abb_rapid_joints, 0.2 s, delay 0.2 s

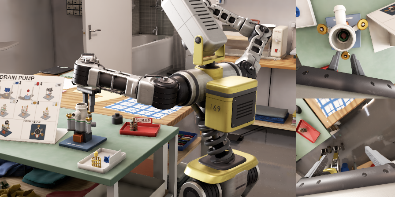R joints 144 62 -111 95 -63 115 -146, 370 -350 360, 0 0 -100, 0 -100 0, 110. L joints 100 30 -100 72 -81 90 132, 541 189 145, -2 4 -100, 100 2 -2, 31. Torso joints 444. Base. Camera -962 1222 704, 71 -65 -27, -68 -74 0
T_ROB_R: MoveAbsJ [144.0,62.5,-111.1,94.7,-63.0,115.2,-146.2], vmax, fine, tool0;
T_ROB_R: g_MoveTo 110.0;
T_ROB_L: MoveAbsJ [100.0,30.0,-100.1,71.9,-81.4,90.3,132.4], vmax, fine, tool0;
T_ROB_L: g_MoveTo 31.0;
Set_torso [443.8];
Set_base [0.0,0.0,0.0];

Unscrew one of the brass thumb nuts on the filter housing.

T_ROB_L: MoveAbsJ [99.2,29.8,-97.1,71.6,-83.0,92.5,78.5], vmax, fine, tool0;
Set_base [0.0,-0.1,0.0];
